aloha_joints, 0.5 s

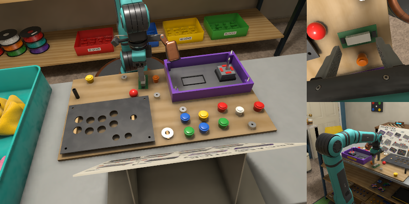R joints 13 -15 122 0 73 -79, 472 -94 68, 0 0 -100, -91 41 0, 64. Camera 1074 -308 610, -61 25 -75, 45 89 -6
[0.232, -0.263, 2.130, 0.000, 1.279, -1.378, 0.59]

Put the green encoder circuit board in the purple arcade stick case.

[0.230, -0.254, 2.162, -0.001, 1.239, -1.375, 0.59]
